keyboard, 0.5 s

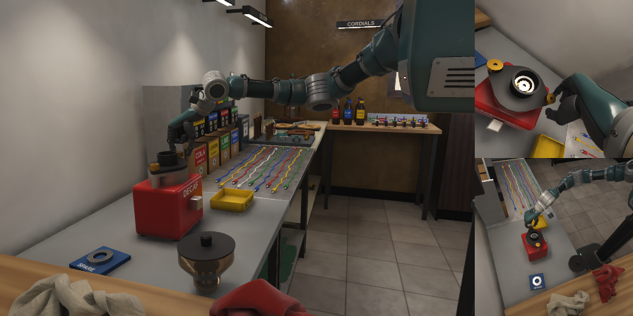R -169 230 998, -1 100 0, -95 -1 32, 16, tips 15 27 124, 14 71 126, 7 43 74, -10 40 66, -22 39 59. Base. Camera 1167, 0 25 97, 100 1 0

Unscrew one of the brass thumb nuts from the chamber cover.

> a9 r1 w20 x1 thumb 0 -1 0 B 0 0 0.1
